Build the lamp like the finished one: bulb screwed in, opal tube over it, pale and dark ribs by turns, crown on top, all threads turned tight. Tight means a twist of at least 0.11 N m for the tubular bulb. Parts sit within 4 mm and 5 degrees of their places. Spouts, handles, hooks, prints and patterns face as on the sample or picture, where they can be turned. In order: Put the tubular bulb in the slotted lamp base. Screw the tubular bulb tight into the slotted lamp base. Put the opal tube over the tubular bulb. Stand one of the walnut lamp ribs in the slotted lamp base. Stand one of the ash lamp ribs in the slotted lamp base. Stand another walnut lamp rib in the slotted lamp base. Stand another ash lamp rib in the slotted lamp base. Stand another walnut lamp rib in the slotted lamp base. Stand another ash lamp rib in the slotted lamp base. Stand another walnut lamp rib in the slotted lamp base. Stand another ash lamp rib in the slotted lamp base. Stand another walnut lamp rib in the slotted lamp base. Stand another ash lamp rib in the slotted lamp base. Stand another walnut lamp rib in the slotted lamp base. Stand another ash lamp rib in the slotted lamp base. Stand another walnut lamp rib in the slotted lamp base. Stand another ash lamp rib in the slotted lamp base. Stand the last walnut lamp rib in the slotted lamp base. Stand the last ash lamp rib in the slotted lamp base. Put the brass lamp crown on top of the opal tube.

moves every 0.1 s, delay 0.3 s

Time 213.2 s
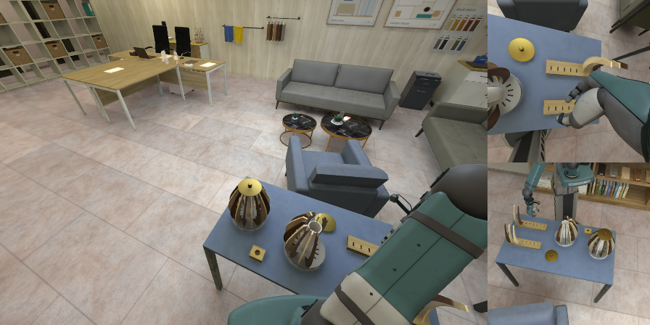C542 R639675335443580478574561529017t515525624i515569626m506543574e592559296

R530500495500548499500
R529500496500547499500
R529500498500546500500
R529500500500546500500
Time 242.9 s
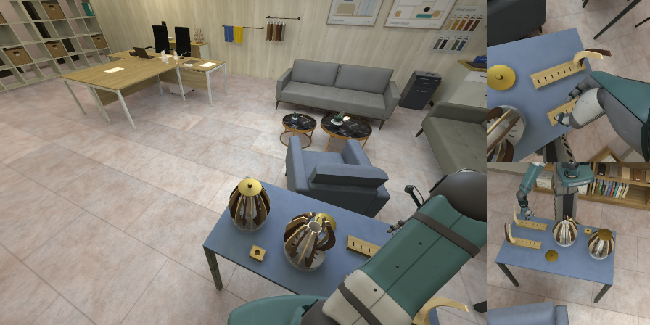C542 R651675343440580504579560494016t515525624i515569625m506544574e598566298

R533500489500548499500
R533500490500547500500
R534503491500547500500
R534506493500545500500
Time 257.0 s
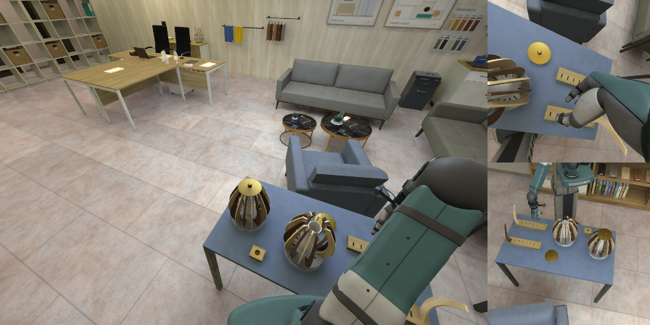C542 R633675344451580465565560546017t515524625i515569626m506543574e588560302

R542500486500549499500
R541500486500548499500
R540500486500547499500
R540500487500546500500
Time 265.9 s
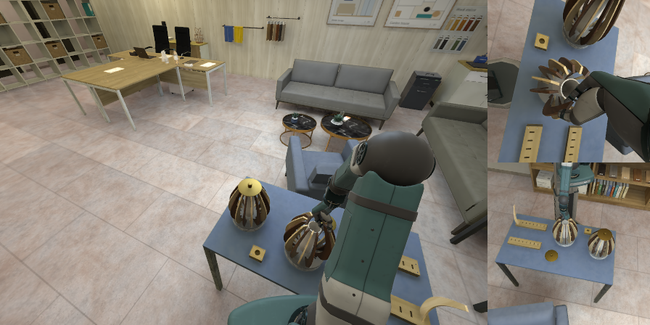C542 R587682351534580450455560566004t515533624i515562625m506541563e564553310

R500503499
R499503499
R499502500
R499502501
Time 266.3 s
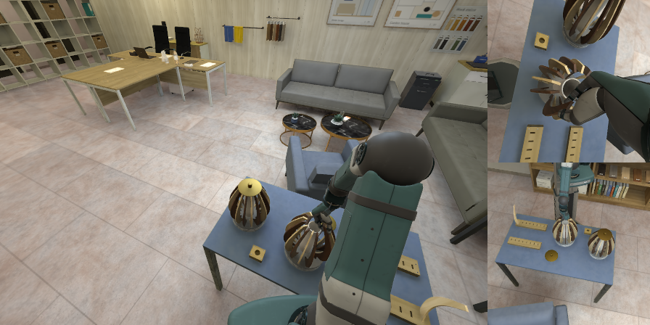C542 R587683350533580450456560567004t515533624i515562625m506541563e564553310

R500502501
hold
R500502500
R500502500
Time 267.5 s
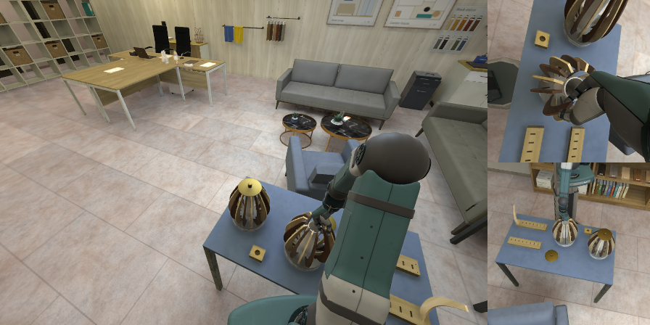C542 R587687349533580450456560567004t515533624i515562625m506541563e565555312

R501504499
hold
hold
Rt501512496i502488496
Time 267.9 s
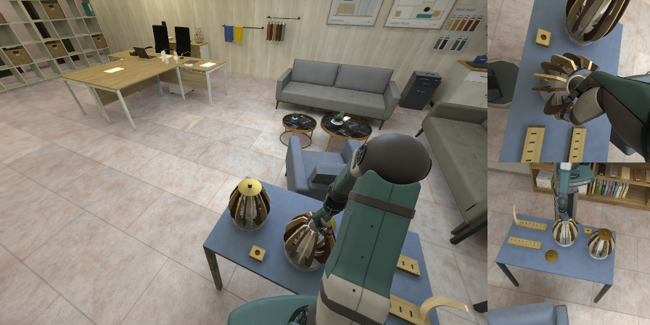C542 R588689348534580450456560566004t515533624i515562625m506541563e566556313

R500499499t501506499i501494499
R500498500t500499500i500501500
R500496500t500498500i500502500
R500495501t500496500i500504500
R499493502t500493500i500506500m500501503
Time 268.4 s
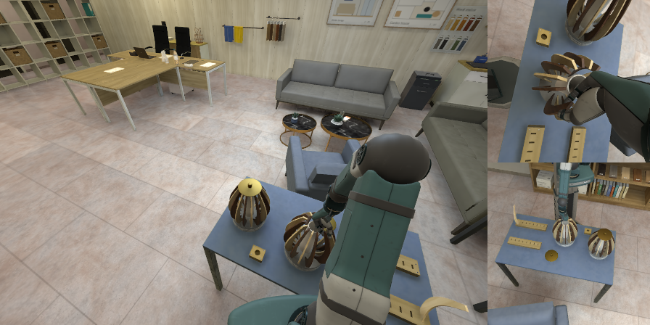C542 R588689348534580450455560566005t515532625i515563625m505541563e566556313

R498489503500499500500i500505500m501501507
R496481506t500496500i500502500m501501507
R495475507m500502507
R498476502500505500500
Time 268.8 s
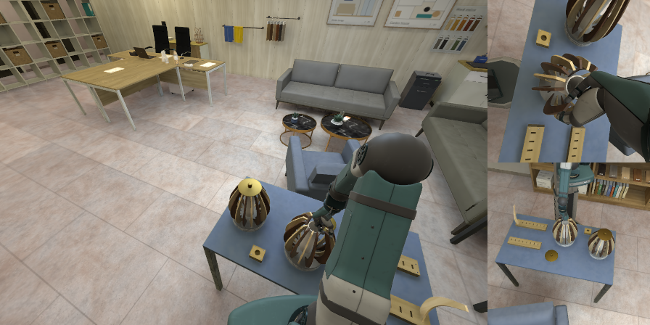C542 R588686348534580450455560566013t515527625i515568626m505541565e566555312

R504481494500512500500m500502503
R512489485500522500500
R518495477500531500500
R525499468500541500500m500500501
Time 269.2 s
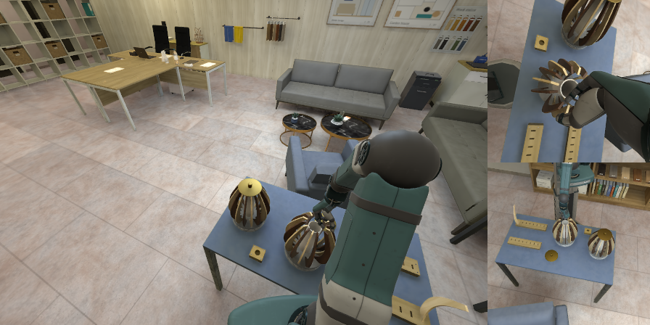C542 R587677350532580449458560568017t515525625i515570626m506543573e563551307

R529500462500548500500
R532500459500553500500
R534500457500555500500
R535500457500556500500
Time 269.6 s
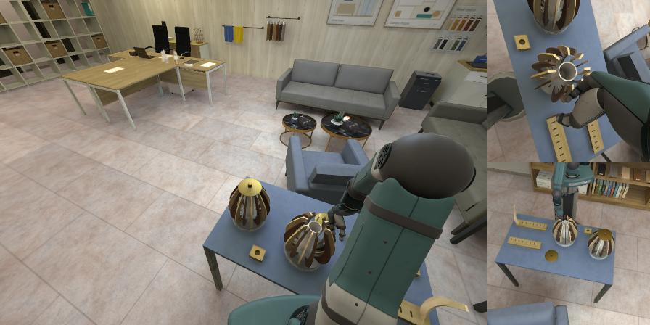C542 R594675338504580440496560580017t515524625i515569626m506543574e566548300

R535500457500557500500
R535500459500556500500
R535500460500556500500
R536500461500555500500
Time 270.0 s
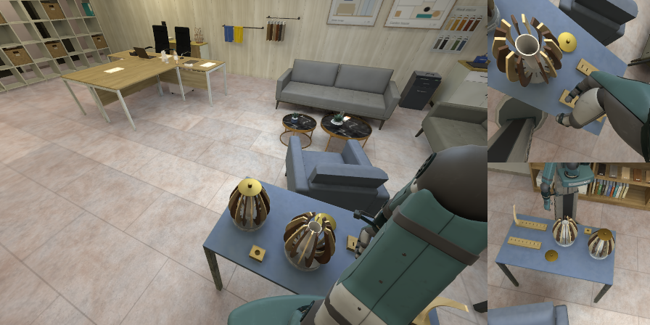C542 R606675321459580456555560559017t515524625i515569626m506543574e573546291

R537500462500553500500
R537500465500551500500
R538501468500550500500
R539501470500549500500
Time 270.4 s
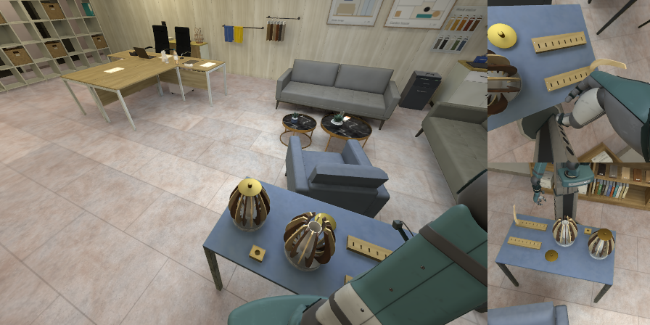C542 R620675306440580499580560501017t515524625i515569626m506543574e580545281

R539500472500548500500
R540500475500546499500
R542501478500544499500
R543504481500542500500
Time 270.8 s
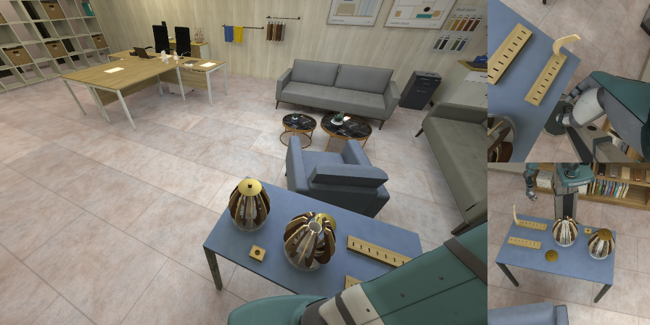C542 R637675295454580539560561447017t515524625i515569626m506543574e586547273

R545507485500541500500
R546513490500539499500
R546520494500536499500
R543527500500531500500
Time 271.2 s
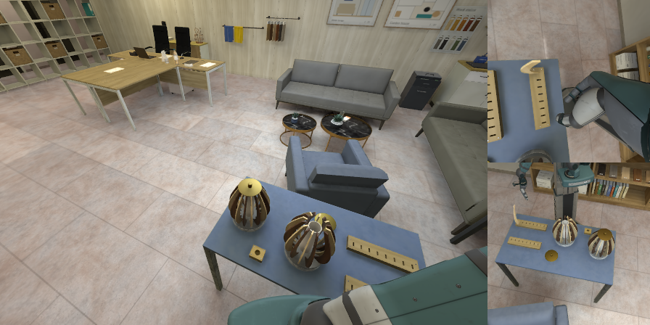C542 R656676286486580559517560422017t515524625i515569626m506543574e593551269

R539532505500525500500
R531530507500518499500
R522525507500513499500
R513517505500507499500
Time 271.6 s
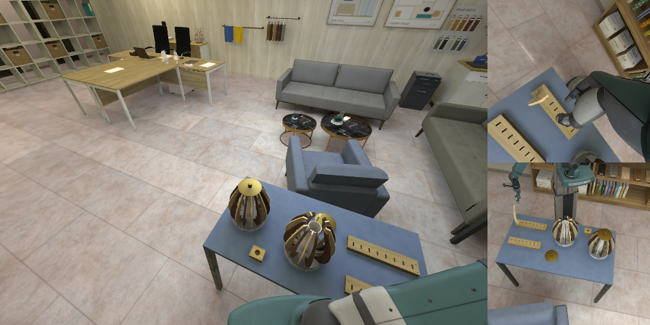C542 R676685285515580558478560423017t515524625i515569626m506543574e605562269

R506510504500503499500
R502504502
hold
hold
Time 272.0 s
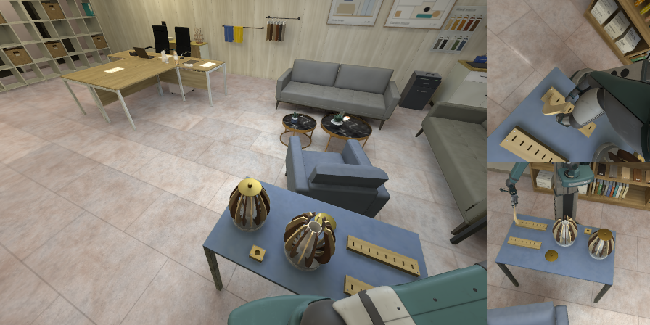C542 R684694287525580555466560427017t515524625i515569626m506543574e614574272

Rt501506500i500495500
R500500500
Rt500506500i500494500
Rt500505500i500494500
Rt499505500i500494500
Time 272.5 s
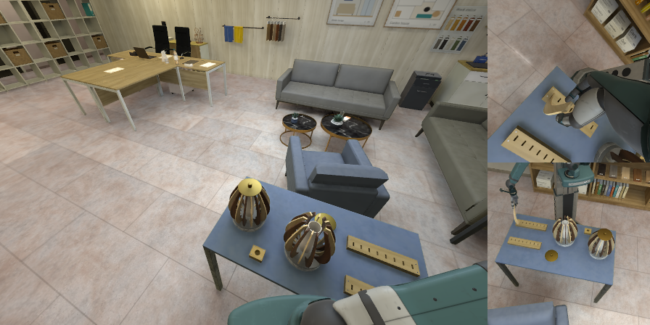C542 R685695287526580555466560428016t515525625i515568626m506543574e614575272

Rt500502499i500497499
Rt501507498i501493498m500500498
Rt502512496i502489496m500500497
Rt501514496i502487496
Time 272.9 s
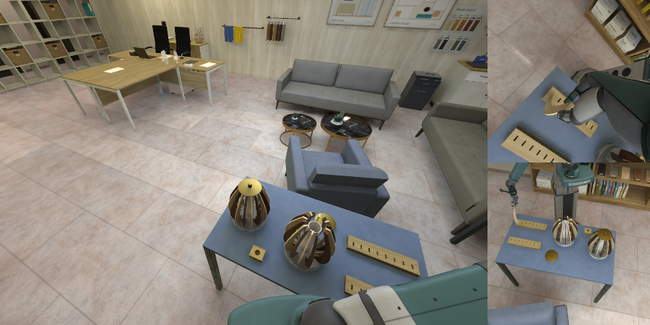C542 R685695287526580555466560428007t515531625i515563626m506543574e614575272

R500498500t501514496i502486496m500500497
R500495500i502487496m500500497
R500491500m500500497
R500487500m500500497
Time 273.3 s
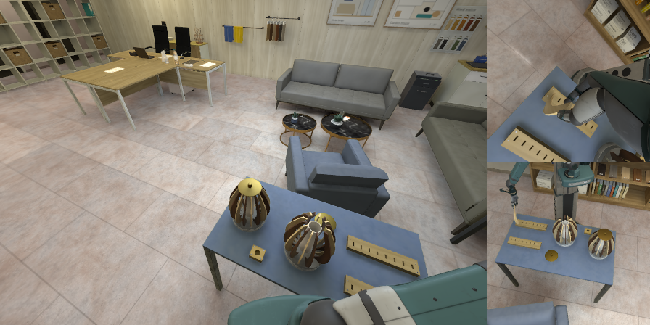C542 R685695287525580555466560428006t515532624i515561625m506544572e614575272

R500484500
R499482500m500500497
R497477500500498500500
R494472501500495500500m500500497
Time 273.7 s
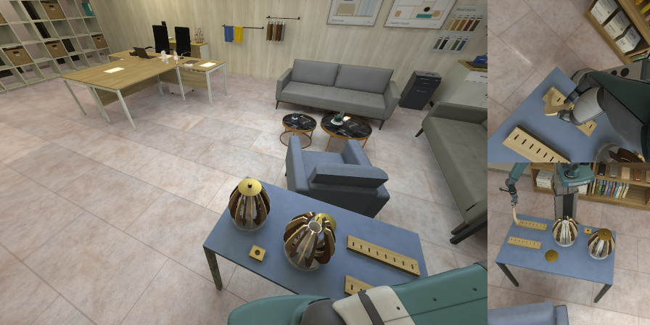C542 R685692287526580555466560428006t515532624i515561626m506544569e613573272

R487473501500490500500
R480478502500486500500
R471487503500480500500m500501498
R465494504500475500500
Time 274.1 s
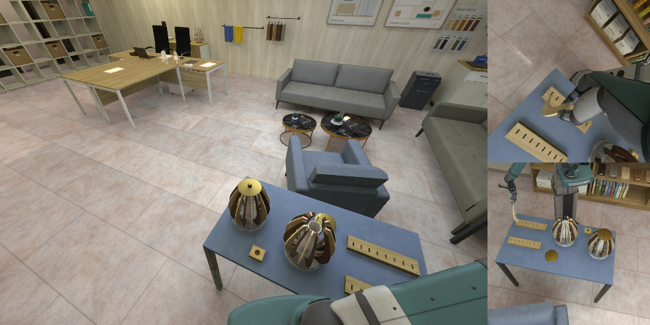C542 R683682287524580555469560427006t515532624i515561626m507544565e609567271

R459499506500470501500
R456500507500466501500
R454500509500464500500
R454499511500462500500
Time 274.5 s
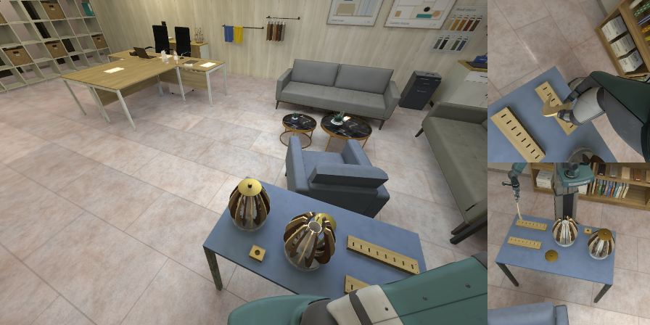C542 R672676289508580560490560421006t515532624i515561626m507545563e601558271

R455499514500461500500
R457500516500460501500
R458500519500459501500
R459500521500457500500
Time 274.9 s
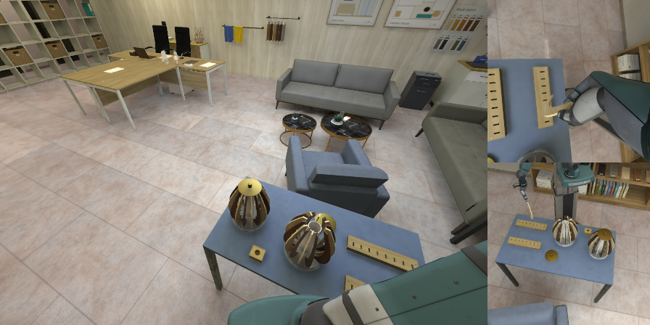C542 R652676292478580556530560426006t515532624i515561626m507545563e593551272

R459500524500455500500
R460500527500454500500
R460500530500452501500
R461500533500450501500
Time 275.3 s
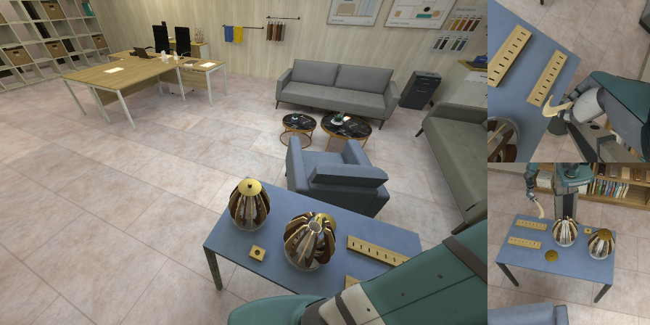C542 R632676299450580533567560456006t515532624i515561626m507545563e585547275

R461500536500449500500
R461500537500448500500
R462499539500447500500
R462499540500446500500
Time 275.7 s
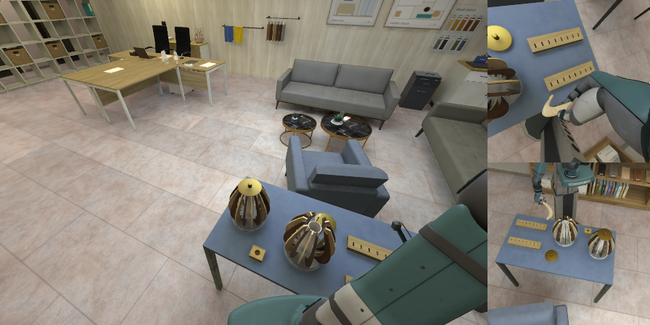C542 R615676310440580493579560509006t515532624i515561626m507545563e579545282

R463500540500447500500
R464501539500450500500
R468503538500456500500
R473506537500463500500
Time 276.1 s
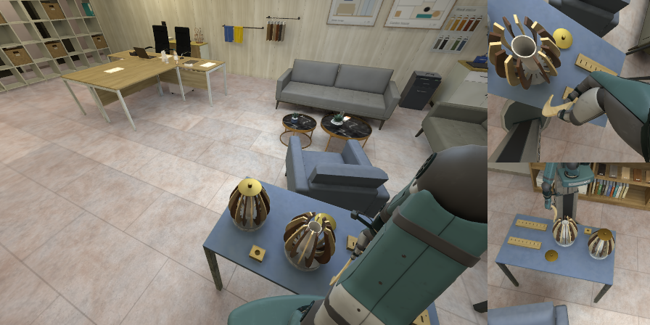C542 R600676324462580453550560562006t515532624i515561626m507545563e572545291

R478509534500471500500
R483511531500478500500
R490509522500487500500
R495506512500494500500
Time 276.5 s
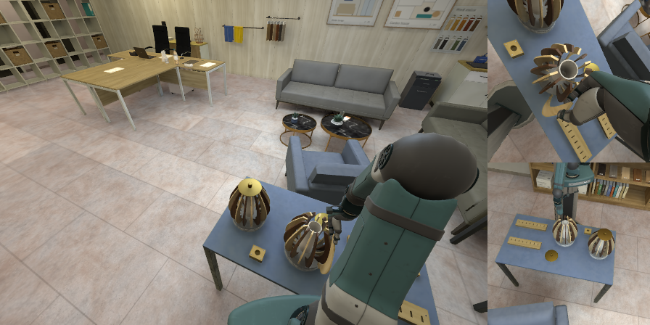C542 R588677339499580440502560580006t515532624i515561626m507545563e565548301

R498502505
hold
hold
R501500500
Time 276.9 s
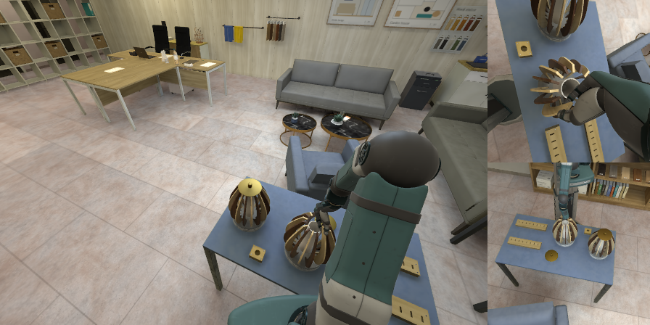C542 R583681349512580441484560578006t515532624i515561626m507545563e564552308

hold
hold
Rt502514496m499497500
hold
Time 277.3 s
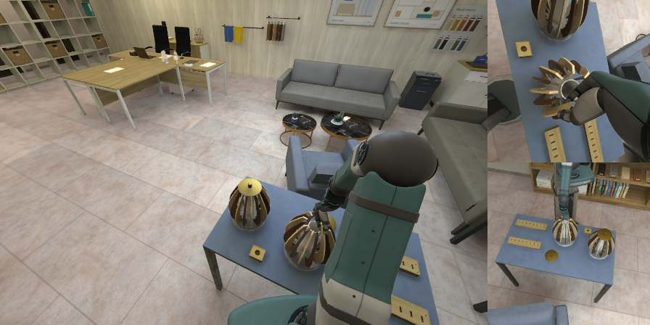C542 R583681349512580441484560578006t515532624i515561626m507545563e563552309

hold
Rm499498501
hold
hold
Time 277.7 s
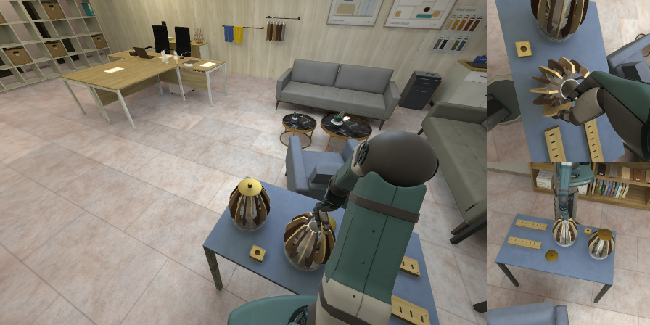C542 R583681349512580441484560578005t515532624i515561626m506543563e564552309

hold
hold
hold
hold
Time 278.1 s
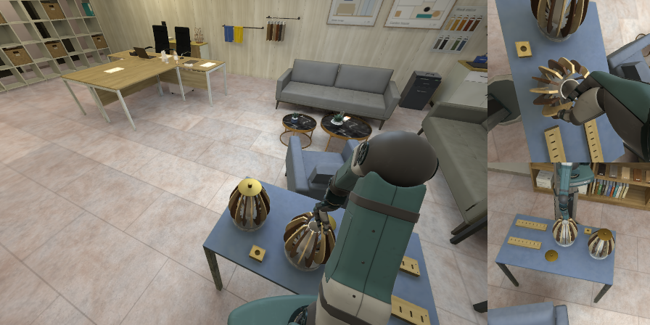C542 R583681349512580441484560578004t516532624i515561626m505541564e564552309

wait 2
R500501500
R500502500
R500503500
R499503500
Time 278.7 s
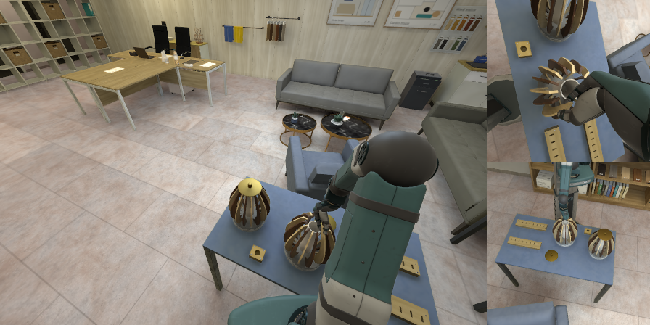C542 R583681349512580441484560578004t516532624i515561626m505541564e564552309

R499503499
R500503499
R500503499
R500503500
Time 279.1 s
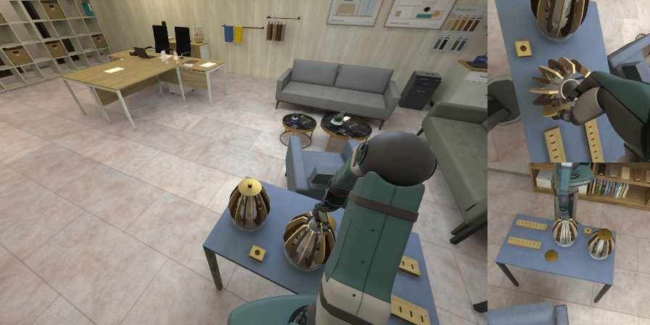C542 R583682349512580441484560578004t516532624i515561626m505541564e564552309

R499503500
R499503501
R500502501
R500502501
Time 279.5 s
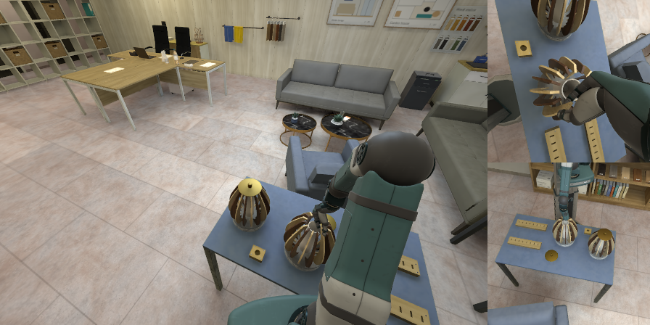C542 R583684349512580441484560578004t516532624i515561626m505541564e564553310

hold
R500502500
R501503499
R501503498
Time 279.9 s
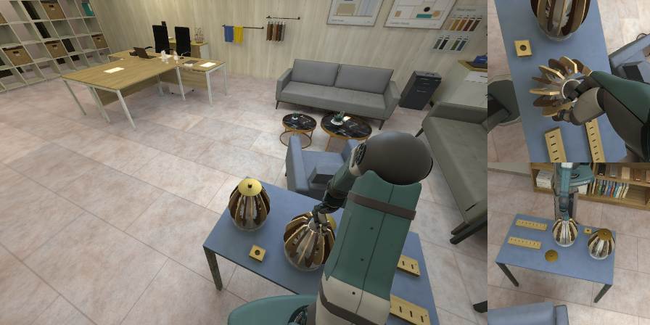C542 R583685349512580441484560578004t516532624i515561626m505541564e564554311

R501503497
R500504496
R500504495
R501504495
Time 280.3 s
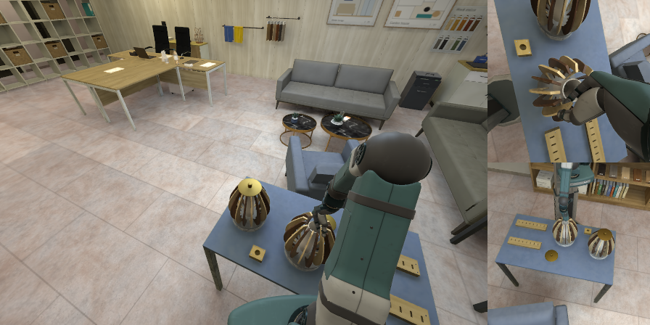C542 R583686349512580441484560578004t516532624i515561626m505541564e565554311

R501504496
R500505497
R499505498
hold
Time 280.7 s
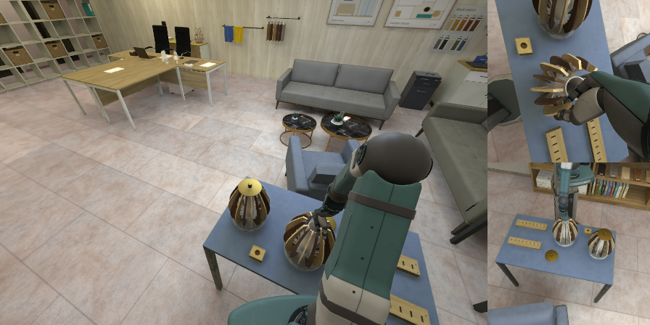C542 R583688347512580441484560578004t516532624i515561626m505541564e565554311

hold
hold
R501498500
R500497500
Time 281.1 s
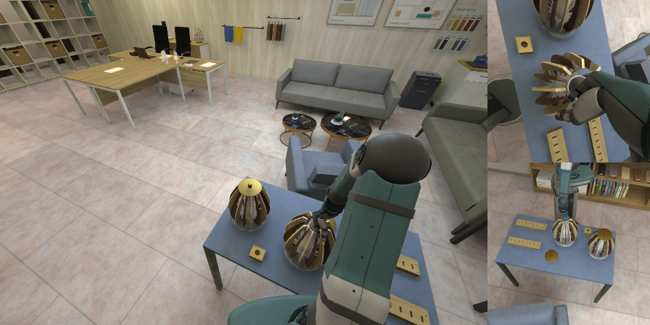C542 R583689346512580441484560578004t516532624i515561626m505541564e566555312

R500495500
R500494500
R500495500
R500497500
hold
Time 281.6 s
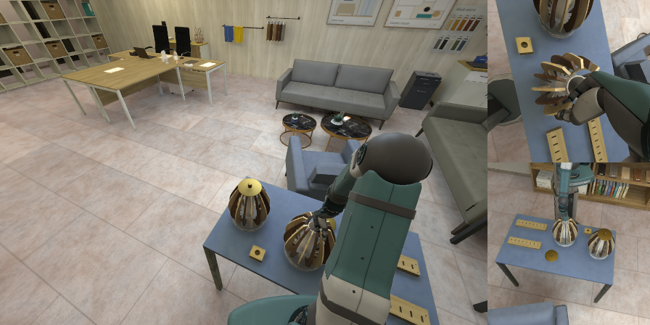C542 R583688346512580441484560578004t516532624i515561626m505541564e565554311

hold
hold
hold
hold
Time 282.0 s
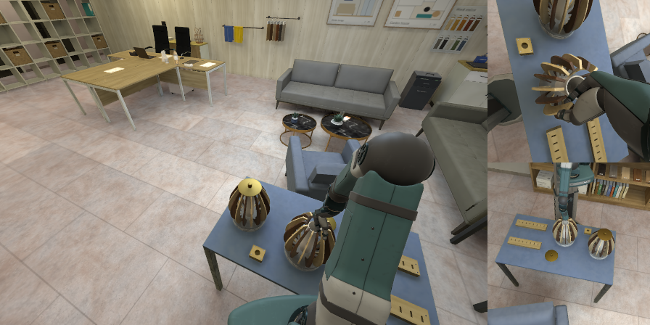C542 R583687346512580441484560578004t516532624i515561626m505541564e565554311

hold
R500496499
R501491497500502500500
R503484492500507500500
R506479486500512500500
R510477478499518500500
R513479470499524500500
R517485463500532500500
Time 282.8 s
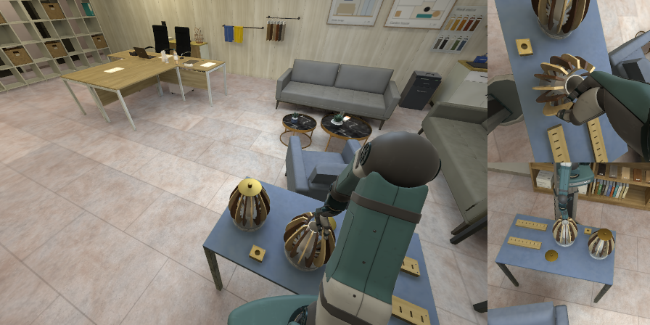C542 R583683345510580441488560579004t516532624i515561626m505541564e564551307

R519492457500538500500
R521497454500541500500
R522499454499543500500
R523500455499545500500
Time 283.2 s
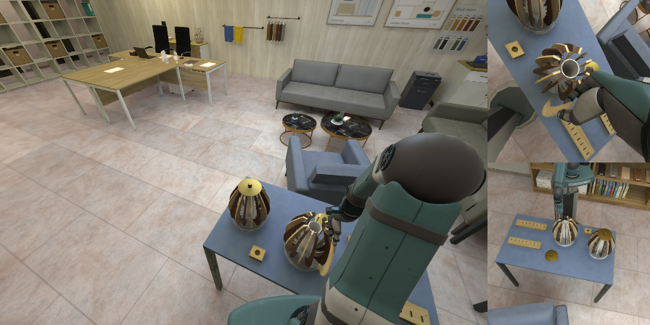C542 R588675333489580441515560579004t516532624i515561626m505541564e565545295

R524500456500546500500
R525500457500546500500
R526500459500545500500
R527501462500544500500
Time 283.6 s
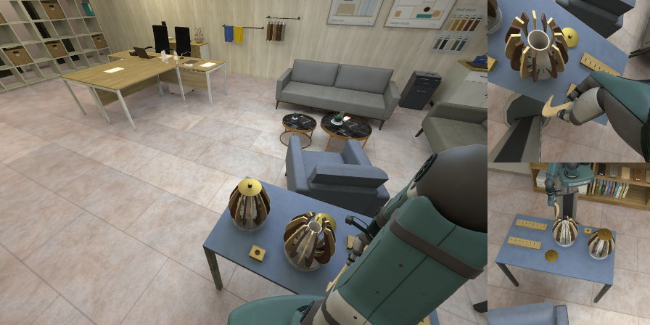C542 R596674315456580459558560555004t516532624i515561626m505541564e568542284

R528501465500543500500
R528500469500542500500
R530500472500540500500
R532500475500538500500
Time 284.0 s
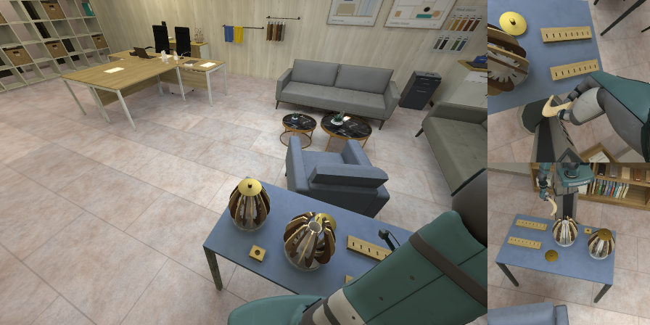C542 R606674299440580495580560507004t516532624i515561626m505541564e571541275

R533501478500536500500
R535501482500534499500
R536501486500532499500
R538500489500531500500
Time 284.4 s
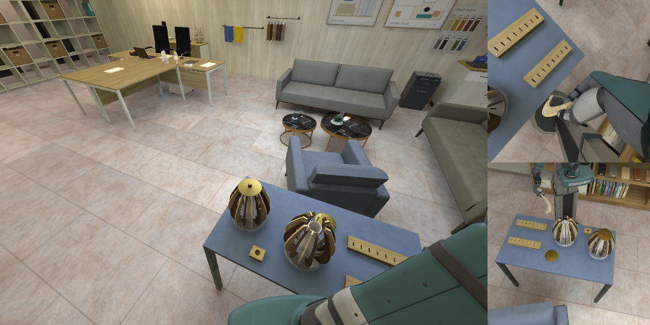C542 R618674288447580529570560462004t516532624i515561626m505541564e576542269

R539500492500529500500
R540500495500528500500
R541500498500527499500
R543500501500526499500
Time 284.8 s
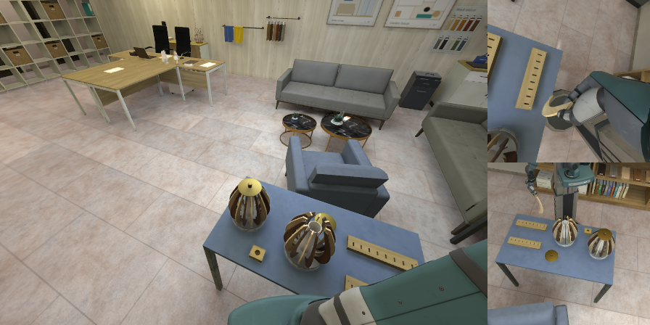C542 R634674282466580550544560434004t516532624i515561626m505541564e582545267

R544500503500525500500
R545503505500524500500
R546506506500524499500
R543512507500522499500
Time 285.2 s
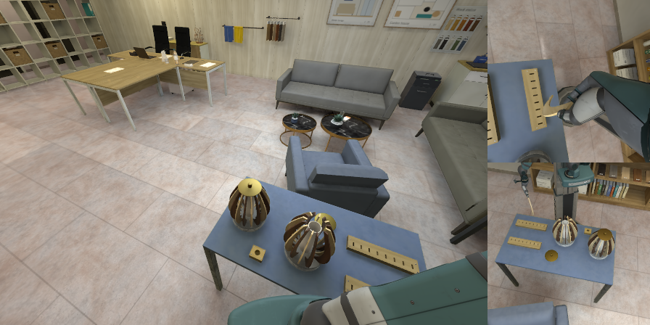C542 R652674281488580559516560422004t516532624i515561626m505541564e591550267

R539517507500520500500
R533523507500517500500
R526526506500513499500
R517525504500508499500
